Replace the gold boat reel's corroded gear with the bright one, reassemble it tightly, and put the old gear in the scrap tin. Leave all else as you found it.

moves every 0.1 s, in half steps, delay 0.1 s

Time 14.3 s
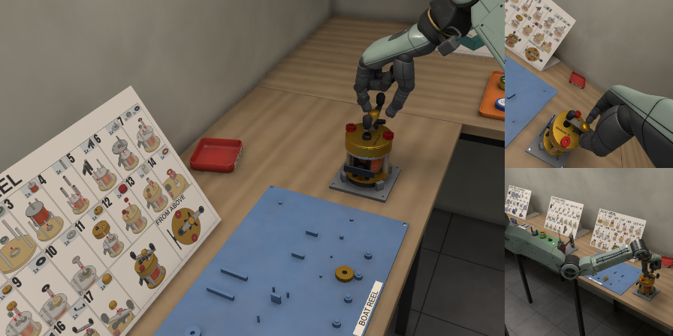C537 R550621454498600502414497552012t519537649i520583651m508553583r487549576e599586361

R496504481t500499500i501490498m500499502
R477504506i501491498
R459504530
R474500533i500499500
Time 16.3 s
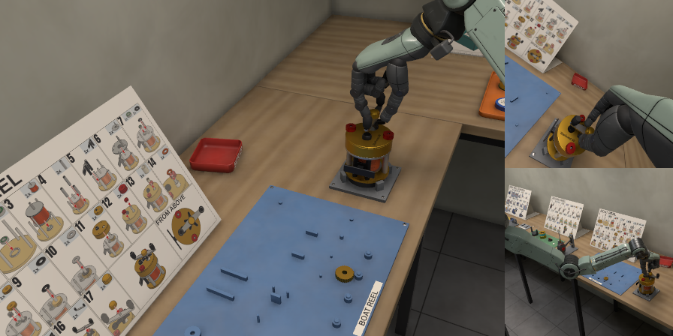C537 R546621453498600501414498551007t519536649i521572650m508552588r487548578e597587360

R487500509i499504500m499500501r500500501
hold
Rt499506498i500504500m500500501
R500502504
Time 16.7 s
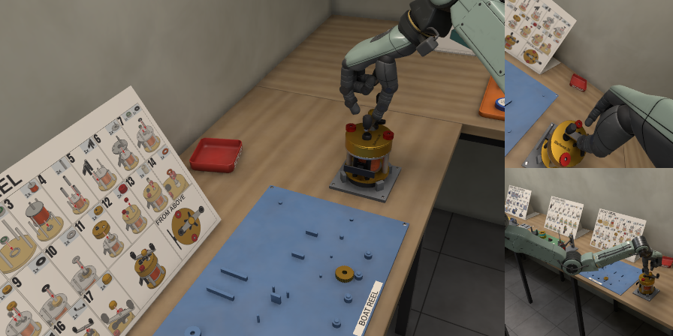C537 R544621455499600501414499552013t521532650i521575650m508553589r487548579e595583362

R507502509t498507498
R514500516
R516500520t496508498
R514502524t493507498
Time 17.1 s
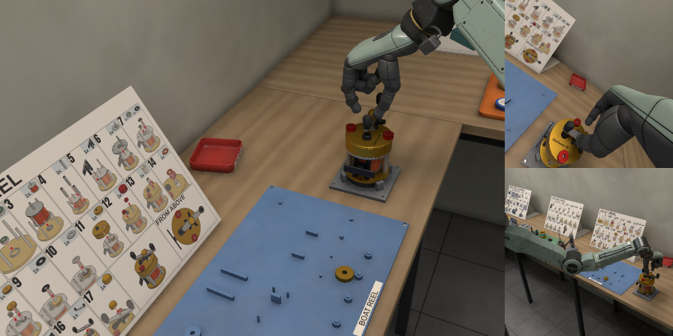C537 R545621456499600500414499551012t524533649i521576650m508552589r487548579e595582363

R509504525t492508498
R508506523t492509498
R524506497t497508499
R542500468t499503500
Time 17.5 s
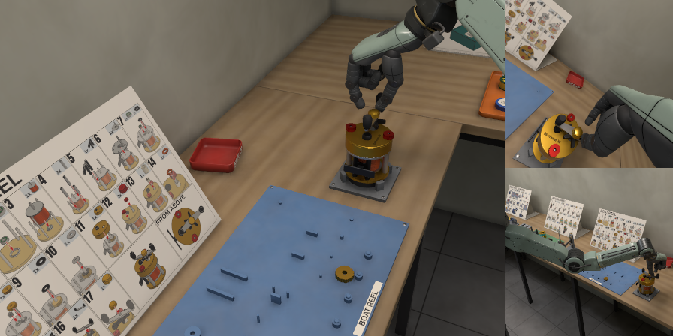C537 R548622461499600500414499551005t516540647i521577650m508552589r487548579e596578366

R526498465t502497501
R499498476t504494501
R486504480i500494499
R486508478t502497501i501492499
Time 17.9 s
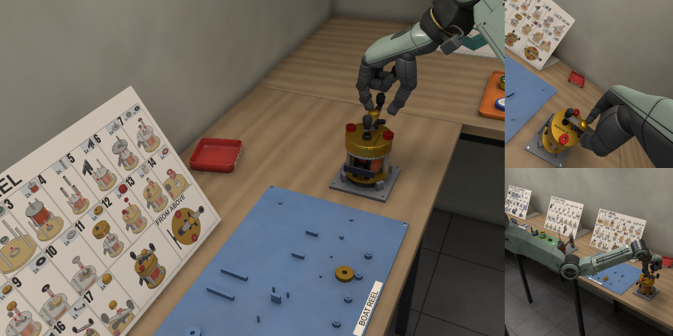C537 R551621455498600502415497552011t518537648i520583651m508552589r487548579e599585361

R492506477i501491499
R496504481i501490498
R477504506i501491499
R459504530i501494499
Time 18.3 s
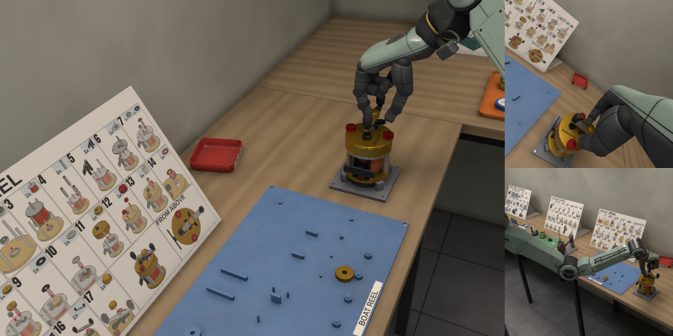C537 R549621451498600501414498551009t519535649i521575650m508552589r487548579e598588359

R475502531i500499500
R504500523i500504501
R514498520t497505499i499505501
R514502522t494506498
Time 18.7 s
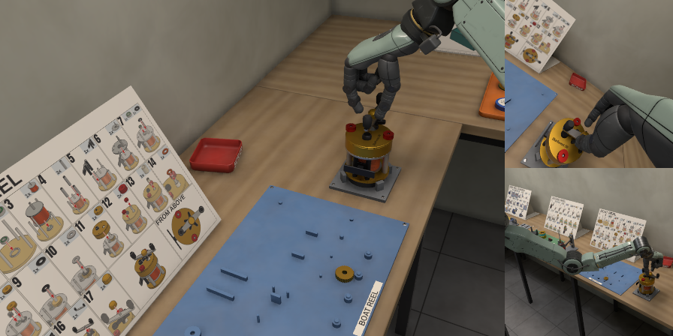C537 R545621457499600500414499551013t524531650i521574650m508552589r487548579e596582363

R508504523t494507498
R504504519t495508498
R523502494t498508499
R544498468t500505499
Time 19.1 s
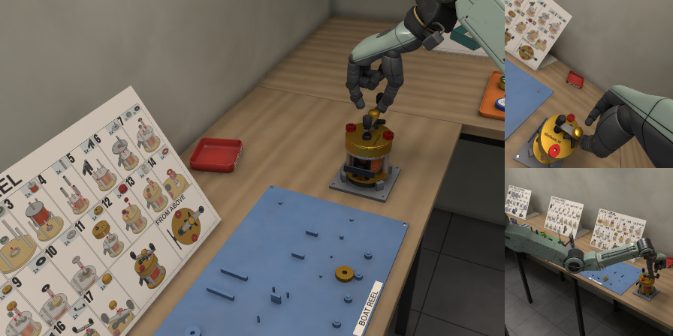C537 R547622460499600500414499552010t517535648i521576650m508552589r487548579e597578366

R526498467t501500500
R498500478t502497501
R486504480t502496501i501494498
R486506478i501492498
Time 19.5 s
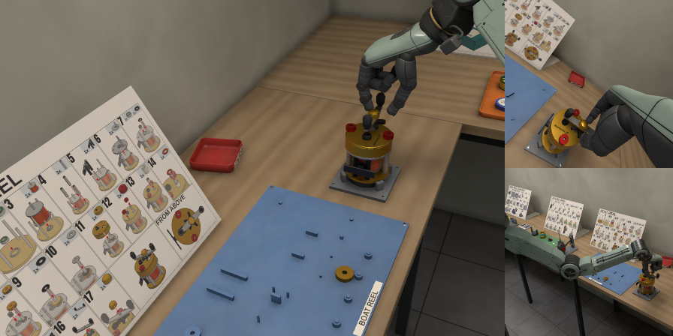C537 R552621455498600502415497552011t518538648i520583651m508552589r487548579e599585362

R493506475i502491498
R496504479i501491498
R477504506i501492498
R456502532i500495499
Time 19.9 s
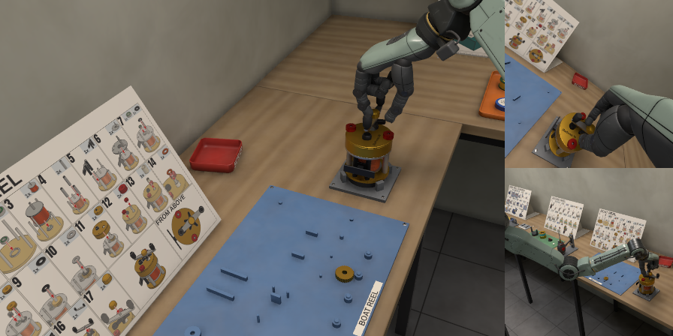C537 R549621451498600501414498551008t519536649i521575649m508552589r487548579e598588359

R472500533i500500501
R504500523i499503501
R516500520t497505499i499504501
R514502522t495506499
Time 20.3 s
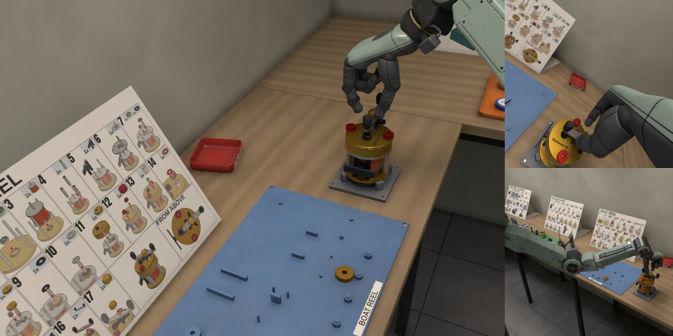C537 R545621456499600500414499551013t524531650i521574650m508552589r487548579e596582364

R507504525t494507498
R506504519t495508498
R525504493t498507498
R542498468
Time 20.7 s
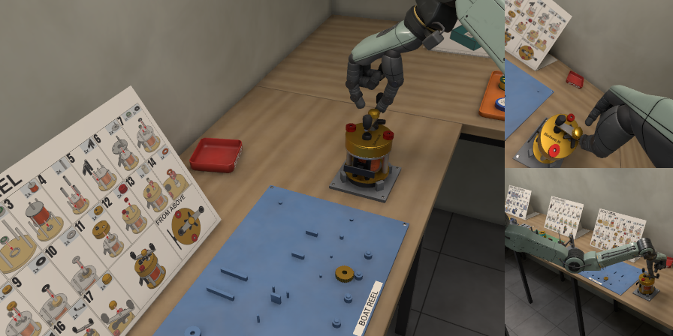C537 R548622460499600500414499551008t517537648i521576650m508552589r487549579e597578366

R526498467t502499501
R498500478t502497501
R486506480t502497501i501495499
R486508478i501493499
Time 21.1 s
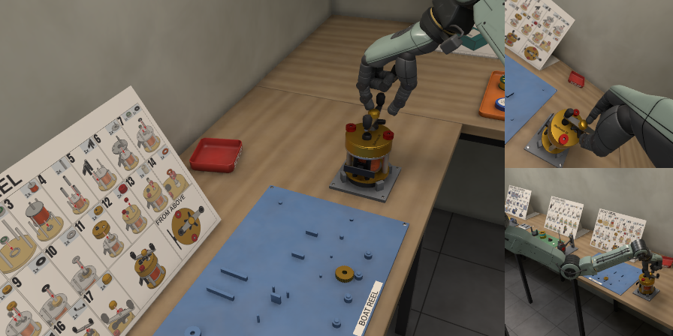C537 R552620456498600502415497552011t518537648i520582651m508552589r487549579e599585362

R493508475i501492498
R498506480i501491498
R495508508i501492498
R490510533i501494499
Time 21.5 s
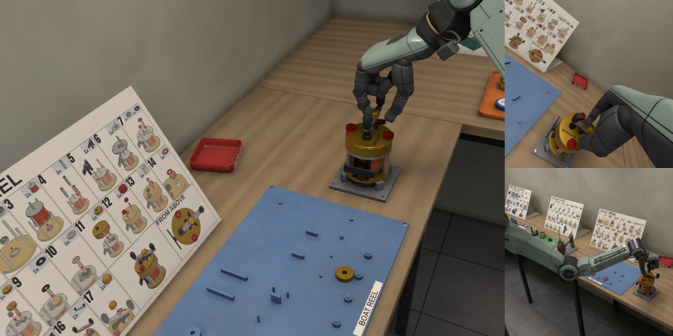C537 R549621451498600501414498551009t519536649i521576650m508552589r487548579e598588359

R495510530
R501508514i499500501
Ri499501501
hold
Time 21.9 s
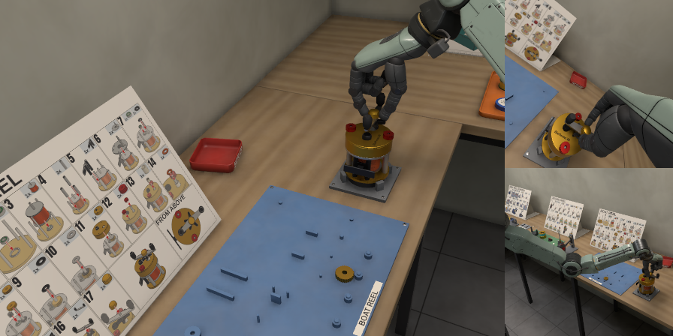C537 R548623456498600501414498551009t519536649i521574650m508552589r487549579e597584362

Ri500501500
hold
R500500502
hold
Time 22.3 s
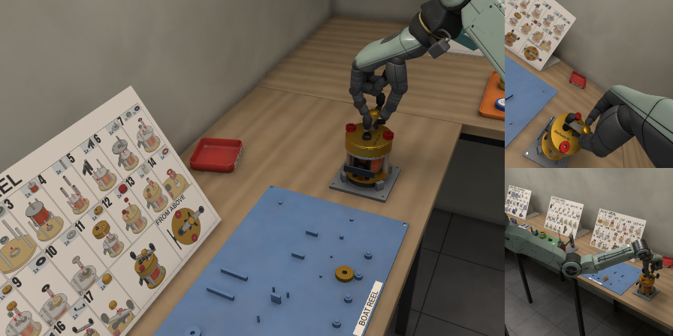C537 R548623456498600501414498551009t519536649i521576650m508552589r487548579e597584362

Ri499501500
Ri500501500
R498500500i500501500
hold
Rt500503500i500497500
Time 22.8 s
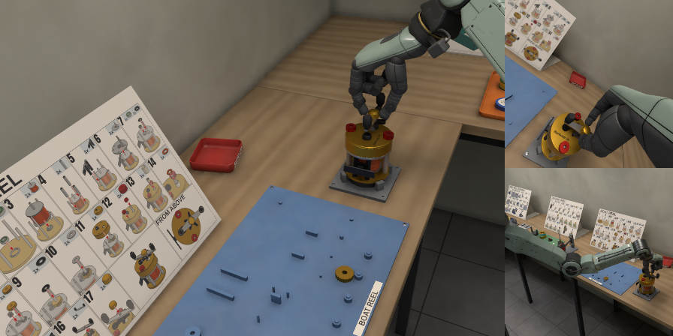C537 R548623456498600501414498551010t519536649i521576650m508552589r487549579e597584362

Rt500505500i500495500
Rt501500500
Rt500501500i500499500
Rt501506498i501495498m500500499r500500499
R500500500t501510497i501492497m500500496r500500496
Rt501510497
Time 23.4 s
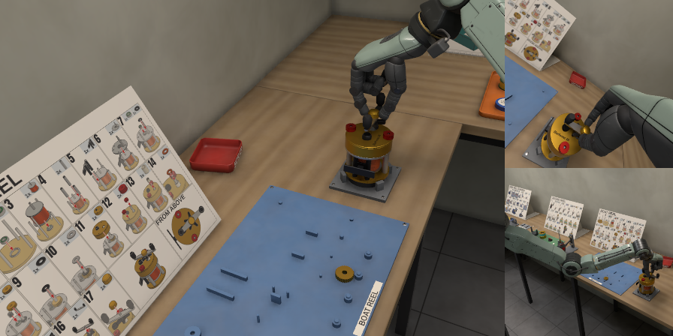C537 R548623456498600501414498551007t519536649i521573650m508552589r487549579e597584362

Ri501492498m500500496r500500496
Rm500500496r500500497
Rm500500496r500500497
Rm500500496r500501497
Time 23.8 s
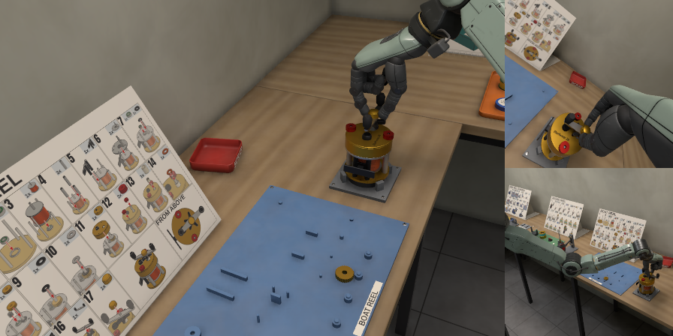C537 R548623456498600501414498551006t520538648i521573650m508553584r487549574e597584362

hold
Rm500500496r500501497
hold
Rm500500497r500501497
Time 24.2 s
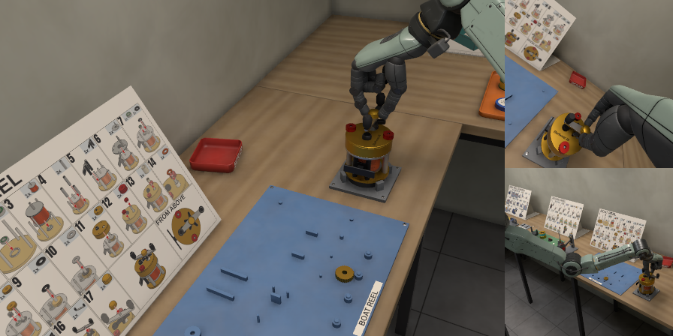C537 R548623456498600501414498551006t520538648i521573650m508553580r487550571e597584362

Rm500501498
hold
Rm500501499r500501499
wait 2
Rt501504499i501496499m500500502r500499502
Rt500496500i500504500m500499503r500499503
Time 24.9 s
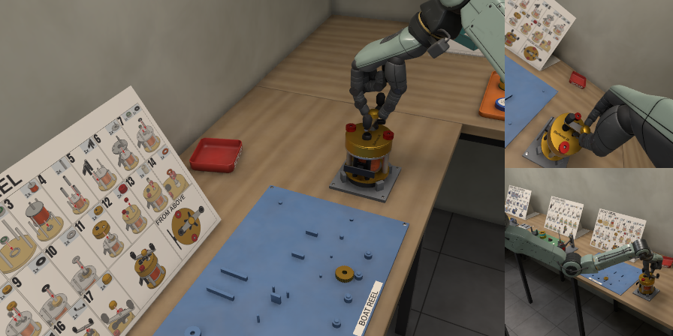C537 R548623456498600501414498551007t520537648i521573650m509554576r487551567e597584362

Rt500495500i500505500m500499504r500499503
Rr500499503
Rm500500502
Rm500500502r500500502
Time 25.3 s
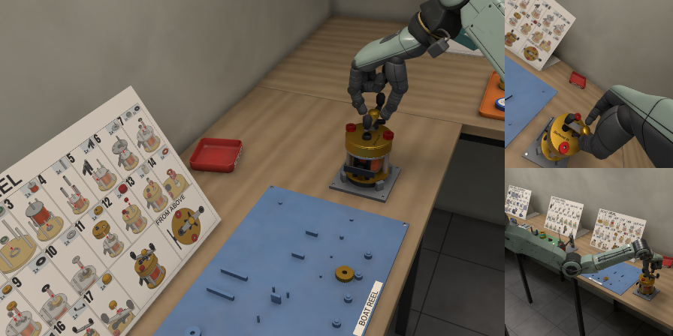C537 R548623456498600501414498551014t519533648i521578650m509553580r487550572e597584362

Rt500501500i500499500r500500502
Rt500505499i500495499m500500502
Rt501511498i501489498
Rt501514498i501487498r500500501
Rt499511498i502489498m500500501
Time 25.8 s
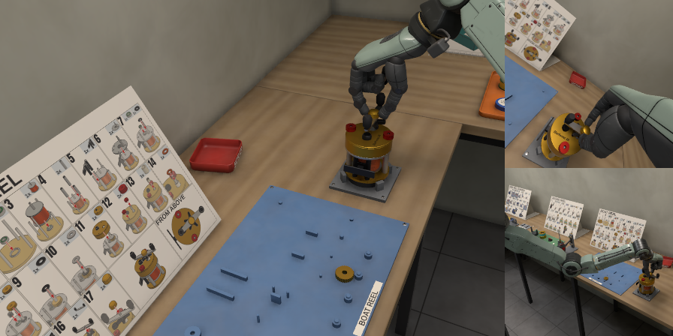C537 R548623456498600501414498551007t520537648i521573649m509553583r487550574e597584362

Rt498511498i503489497
Rt497511497
Rt497512497i504488496
Rt497513498i504488497r500500501
